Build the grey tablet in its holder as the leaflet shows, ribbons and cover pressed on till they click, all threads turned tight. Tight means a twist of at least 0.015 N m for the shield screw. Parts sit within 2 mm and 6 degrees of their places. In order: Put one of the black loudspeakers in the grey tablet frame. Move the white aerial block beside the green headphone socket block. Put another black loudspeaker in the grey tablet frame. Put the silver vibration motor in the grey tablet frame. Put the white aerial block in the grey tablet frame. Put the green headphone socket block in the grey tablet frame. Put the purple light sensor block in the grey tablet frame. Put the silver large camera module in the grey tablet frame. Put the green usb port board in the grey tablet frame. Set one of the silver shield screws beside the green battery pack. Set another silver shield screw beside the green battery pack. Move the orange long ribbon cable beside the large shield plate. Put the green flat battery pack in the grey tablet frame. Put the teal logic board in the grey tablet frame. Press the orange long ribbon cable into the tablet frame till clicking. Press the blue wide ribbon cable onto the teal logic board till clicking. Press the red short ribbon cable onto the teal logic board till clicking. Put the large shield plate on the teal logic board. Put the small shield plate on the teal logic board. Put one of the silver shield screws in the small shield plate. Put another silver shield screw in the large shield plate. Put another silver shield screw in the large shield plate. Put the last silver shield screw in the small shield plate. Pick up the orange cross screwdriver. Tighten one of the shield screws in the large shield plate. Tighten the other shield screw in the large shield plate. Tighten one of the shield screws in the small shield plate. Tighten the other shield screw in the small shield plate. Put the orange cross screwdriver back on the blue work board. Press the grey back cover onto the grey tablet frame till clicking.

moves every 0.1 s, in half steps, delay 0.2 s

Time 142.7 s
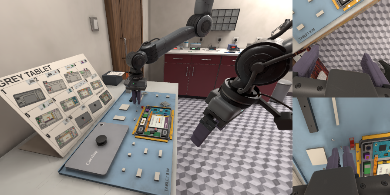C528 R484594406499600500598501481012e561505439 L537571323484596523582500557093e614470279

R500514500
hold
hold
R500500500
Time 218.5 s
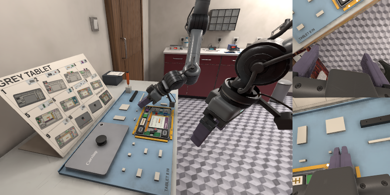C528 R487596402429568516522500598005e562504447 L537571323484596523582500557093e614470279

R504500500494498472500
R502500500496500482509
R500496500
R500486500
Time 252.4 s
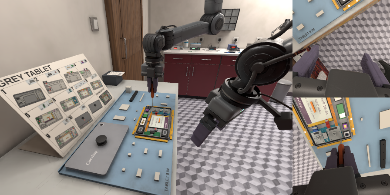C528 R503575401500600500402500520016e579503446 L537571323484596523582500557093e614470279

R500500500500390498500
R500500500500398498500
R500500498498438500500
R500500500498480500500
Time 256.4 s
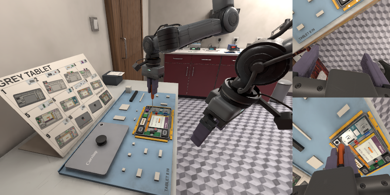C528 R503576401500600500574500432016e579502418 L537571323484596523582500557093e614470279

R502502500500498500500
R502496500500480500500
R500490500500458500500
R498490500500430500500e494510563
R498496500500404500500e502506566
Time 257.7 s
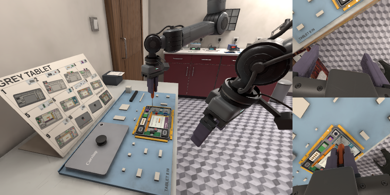C528 R503575400500600500568500573016e580503440 L537571323484596523582500557093e614470279

R500500498500392500500
R500500500500390500500
R498500500500390500500
R502500500500392500500
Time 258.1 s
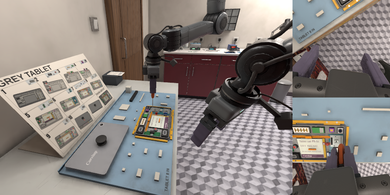C528 R504575400500600500491500600016e581503444 L537571323484596523582500557093e614470279

R500500500500392500500
R500500498500392498500
R500500498500392498500
R500500500498390500500
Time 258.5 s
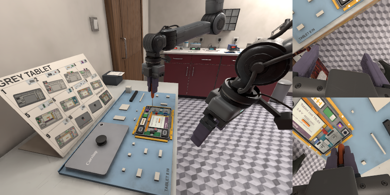C528 R504575400499600500420499560016e580503446 L537571323484596523582500557093e614470279

R500500500500390500500
R500500500500392500500
R500500500500392500500
R502500502500400498500
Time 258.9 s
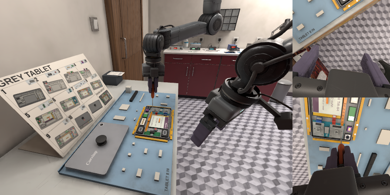C528 R504575400500600500402500480016e576503447 L537571323484596523582500557093e614470279

R500500500500438498500
R500500498500480500500
R502500500500498500500
hold
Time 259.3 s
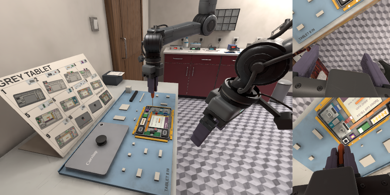C528 R504575400500600500436500423016e570504449 L537571323484596523582500557093e614470279

hold
R500504500500504500500
R500508502500512500500
R500508502500526500500
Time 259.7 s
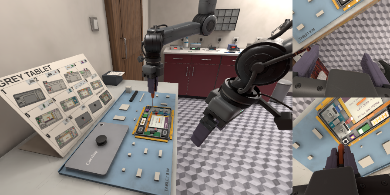C528 R504575400500600500437500422016e570504449 L537571323484596523582500557093e614470279

R500506498500544500500
R500504498500566500500
R500504498500586500500
R502504498498596500500
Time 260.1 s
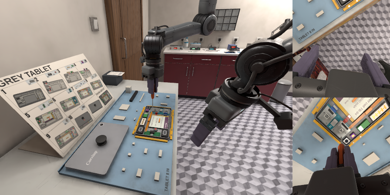C528 R504576401500600500423500436016e571503449 L537571323484596523582500557093e614470279

R502504500498596500500
R500504500498596500500
R500502500500596500500
R500502500500596500500
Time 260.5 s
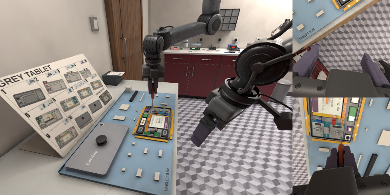C528 R504576401500600500400500499016e576503447 L537571323484596523582500557093e614470279

R500502500500596500500
R500502500500596500500
R500502500498594500500
R500502500498594500500
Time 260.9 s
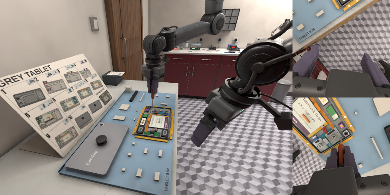C528 R504576401500600500425500566016e580503446 L537571323484596523582500557093e614470279

R500502500500596500500
R500502500500596500500
R500502500500596500500
R500502500500596500500
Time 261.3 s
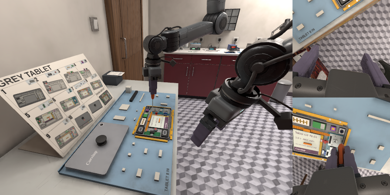C528 R504576401500600500487500599016e581503443 L537571323484596523582500557093e614470279

R500502500500594500500
R500502500500596500500
R500502500500596500500
R500502500500596500500
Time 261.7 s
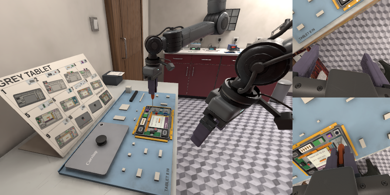C528 R504576401500600500556500583016e581503440 L537571323484596523582500557093e614470279

R500502500498596500500
R500502500498594500500
R500502500500594500500
R500502498500596500500
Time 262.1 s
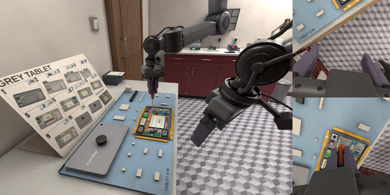C528 R504576401500600500597500524016e580504433 L537571323484596523582500557093e614470279

R500502498500594500500
R500502500500580500500e499492448
R500502500500564500500e501494470
R502502500500538500500
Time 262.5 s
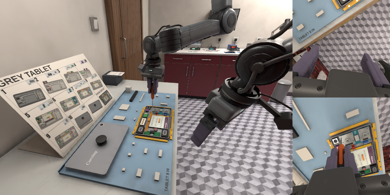C528 R504576401500600500589500454016e579502421 L537571323484596523582500557093e614470279

hold
hold
R500496500500480500500
R500488500500456500500
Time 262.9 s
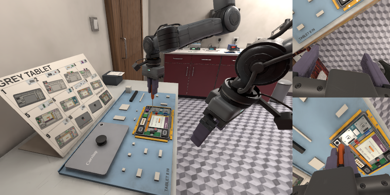C528 R504576401500600500570500429016e579502416 L537571323484596523582500557093e614470279

R498490500500426500500
R498496500500402500500
R500500500500394500500
R498500500500392500500
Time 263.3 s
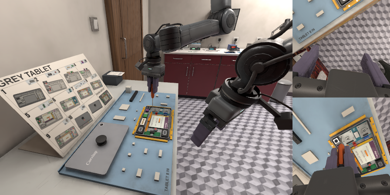C528 R504575401500600500589500455016e578503424 L537571323484596523582500557093e614470279

R498500500500390498500
R498498500498390498500
R500498500498392500500
R502500498498392500500
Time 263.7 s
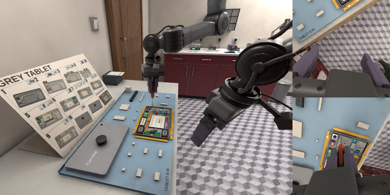C528 R503575401500600501593500536016e579504436 L537571323484596523582500557093e614470279

R500500500500392500500
R500500498500392500500
R500500500498392500500
R500500500498392500500
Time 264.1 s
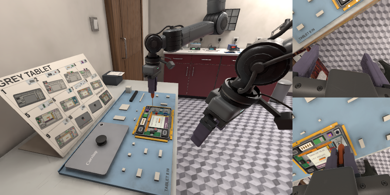C528 R503575400500600500536500593016e581503441 L537571323484596523582500557093e614470279

R500500498500390500500
R500500498500390500500
R500500500500392500500
R502500500500392500500
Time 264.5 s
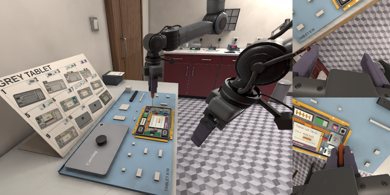C528 R503575400500600500454500589016e581503444 L537571323484596523582500557093e614470279

R502500500500392498500
R500500500500392498500
R500500498500390500500
R500500500500390500500
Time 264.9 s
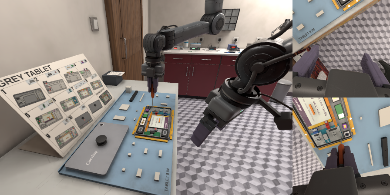C528 R504575400500600500403500526016e579503446 L537571323484596523582500557093e614470279

R502500502500392500500
R500500500500400500500
R500500500500438498500
R500500500500480498500
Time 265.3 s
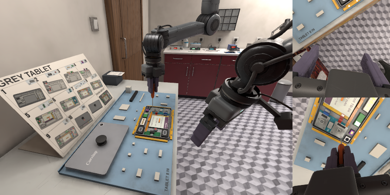C528 R504575400500600500416500446016e574504448 L537571323484596523582500557093e614470279

hold
hold
R500504500500504500500
R500508500500508500500
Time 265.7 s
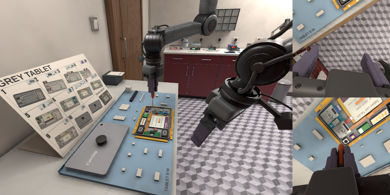C528 R504575400500600500435500424016e571504448 L537571323484596523582500557093e614470279

R500508500500524500500
R498506500498544500500
R500504498498568500500
R500504498500586500500
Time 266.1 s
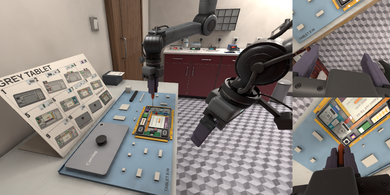C528 R504576401500600500428501431016e571504449 L537571323484596523582500557093e614470279

R500504498500594500500
R502502500500596500500
R502502500500596500500
R500502500500596500500
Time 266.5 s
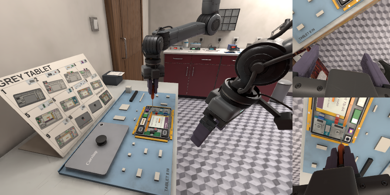C528 R504576400500600500401500483016e576503447 L537571323484596523582500557093e614470279

R500502500500594500500
R500502500500594500500
R500502500500596500500
R502502500498596500500
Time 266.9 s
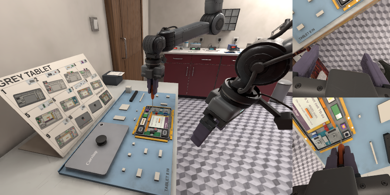C528 R504576400500600500415500553016e579503446 L537571323484596523582500557093e614470279

R502502500498596500500
R500502500500596500500
R500502500500596500500
R500502500500596500500
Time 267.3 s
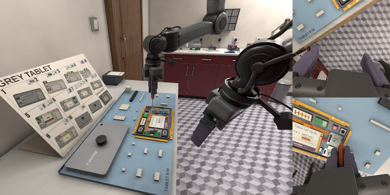C528 R504576401500600500472500596016e581503443 L537571323484596523582500557093e614470279

R500502500500594500500
R500502500498594500500
R500502500498596500500
R500502498500596500500
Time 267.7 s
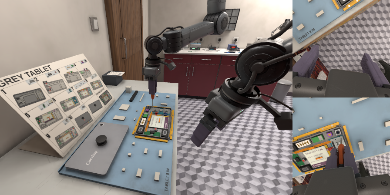C528 R504577400500600501543500590016e581503440 L537571323484596523582500557093e614470279

R500502498500594500500
R500502500500594500500
R500502500498596500500
R500502498498596500500
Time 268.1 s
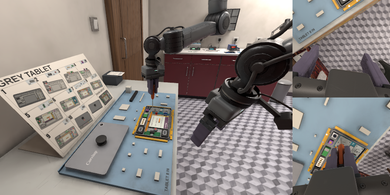C528 R504577401500600500592500539016e580504434 L537571323484596523582500557093e614470279

R500502498500594500500
R500502498500592500500e499492440
R502502500500582500500e503494462
R502502500500564500500e503496488
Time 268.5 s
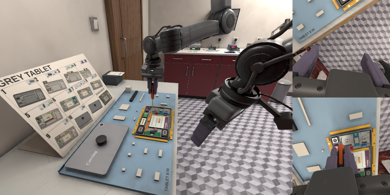C528 R504577401500600500595500468016e579503422 L537571323484596523582500557093e614470279

R500502500498536500500
hold
R500502498500502500500
hold
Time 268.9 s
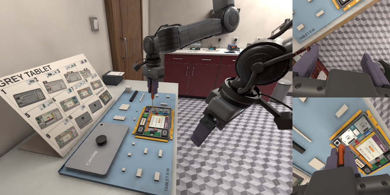C528 R504577401500600500569500428016e580502417 L537571323484596523582500557093e614470279

R500502500500498500500
R500500500500494500500
R500494500500478500500e496508526
R500488500500458500500
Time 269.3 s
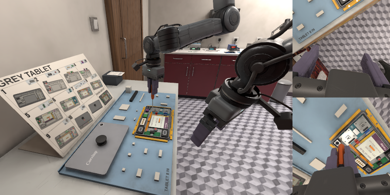C528 R504577401500600500568500427016e579502417 L537571323484596523582500557093e614470279

R498490500500428500500
R498498500500404500500
R500500500498392498500
R500500500498390498500
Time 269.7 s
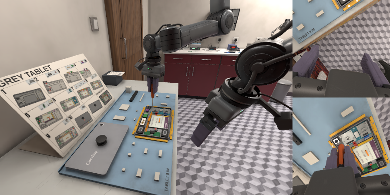C528 R504575401500600501588501453016e578504426 L537571323484596523582500557093e614470279

R498500500500392500500
R500498498500392500500
R498498500498392500500
R500500500498392500500
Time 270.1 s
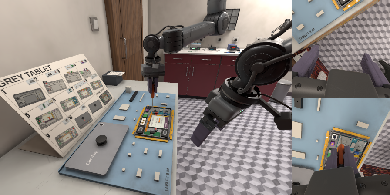C528 R504575401500600501594499533016e579504437 L537571323484596523582500557093e614470279

R502502498498392500500
R500500498500390500500
R498498500500392500500
R498498500500392500500
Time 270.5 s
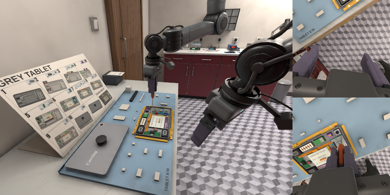C528 R504575400500600500538500592016e581503441 L537571323484596523582500557093e614470279

R502500498498392500500
R502502500498390500500
R502502500500390500500
R500500500500392500500
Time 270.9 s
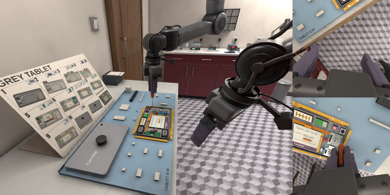C528 R503575400500600500457500590016e581503445 L537571323484596523582500557093e614470279

R500498500500392498500
R502500498500392500500
R500500498500392500500
R500500502500392500500
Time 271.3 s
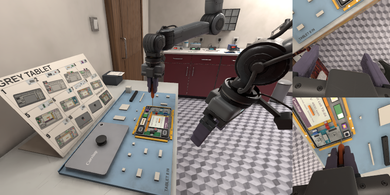C528 R504575400500600500404500528016e579503446 L537571323484596523582500557093e614470279

R500500500500390500500
R502500500500398500500
R500500500500438498500
R500500500500480498500
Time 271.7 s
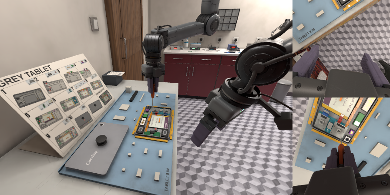C528 R504575400500600500415500448016e573504448 L537571323484596523582500557093e614470279

hold
hold
R500504502500504500500
R500508500500508500500
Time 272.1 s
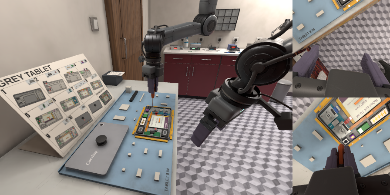C528 R504575400500600500433500426016e571504448 L537571323484596523582500557093e614470279

R498508500500524500500
R498506500500542500500
R500504500500566500500
R500502500500586500500
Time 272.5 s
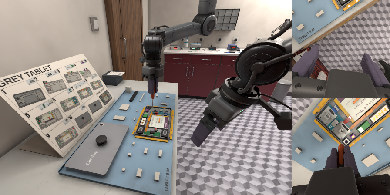C528 R504576400500600500426500432016e571504449 L537571323484596523582500557093e614470279

R500502500500594500500
R500502500500594500500
R500502500500594500500
R500502500500594500500
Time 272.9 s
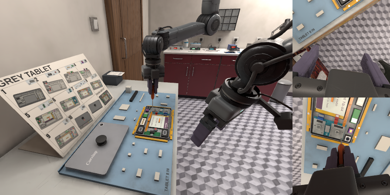C528 R504577400500600500401500486016e575504447 L537571323484596523582500557093e614470279

R500502500500594500500
R500502500500594500500
R500502500500594500500
R500502500498594500500
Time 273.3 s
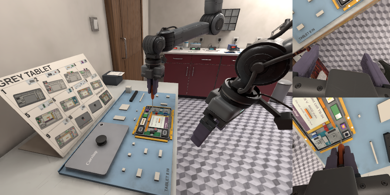C528 R504577400500600500416500554016e579503446 L537571323484596523582500557093e614470279

R500502500498594500500
R500502500500594500500
R500502500500594500500
R500502500500594500500
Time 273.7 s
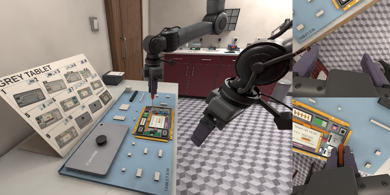C528 R504577401500600500473500596016e581503443 L537571323484596523582500557093e614470279

R500502500500594500500
R500502500500594500500
R500502500500594500500
R500502500500594500500
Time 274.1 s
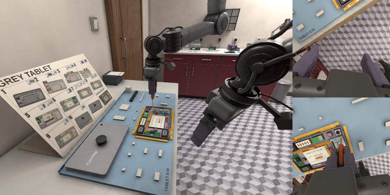C528 R504577401500600500543500590016e581503440 L537571323484596523582500557093e614470279

R500502500500594500500
R500502500500594500500
R500502498500594500500
R500502498500594500500
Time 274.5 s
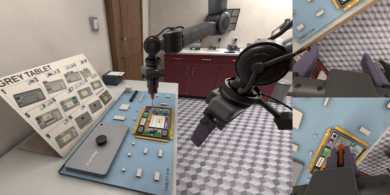C528 R504577401500600500592500539016e580504435 L537571323484596523582500557093e614470279

R500502498500594500500
R500502500500590502500
R500502500500578500500e503490447
R500502500500562500500e502494474
